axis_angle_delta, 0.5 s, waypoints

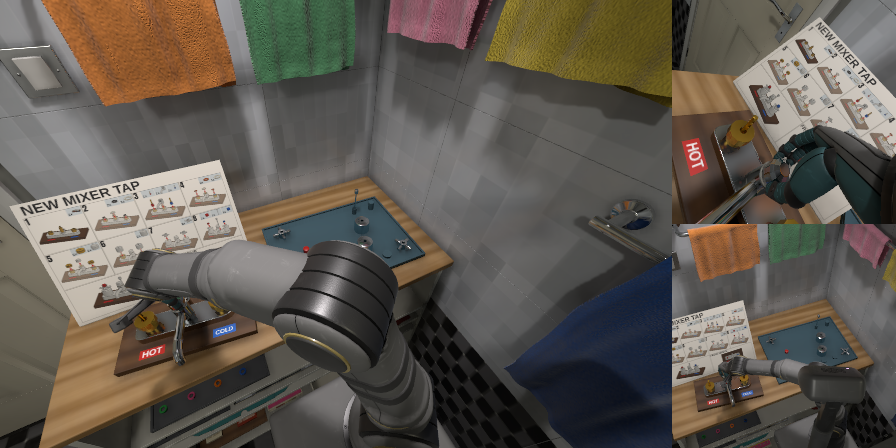R 434 296 106, -2 1 -100, 96 26 -2, 23, tips 11 22 104, 21 57 105, 4 58 105. Base. Camera 14 122 623, 65 -32 -69, -45 -90 0

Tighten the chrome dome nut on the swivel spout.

position: 0.0 0.1 0.1; rotation: -0.02 -0.01 -1.00 63.0; gripper: 0.8; thumb: 0.4 2.3 -0.7; index: -0.3 -1.3 -0.4; middle: 0.0 -1.2 -0.4
base: 0.0 0.0 0.0
